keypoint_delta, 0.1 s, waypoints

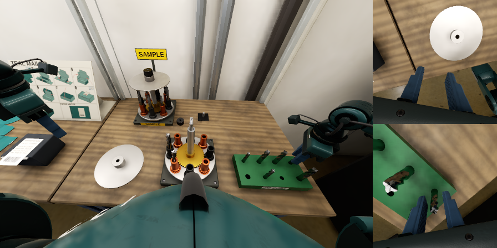R 404 413 227, 0 100 0, 59 0 81, 26. L -359 256 225, 1 100 0, 85 0 -53, 36. Base. Camera 486, 0 72 69, 100 0 0

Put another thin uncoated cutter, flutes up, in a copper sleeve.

R500500500516500521485500479 L500500500499501501499501502 B500500500
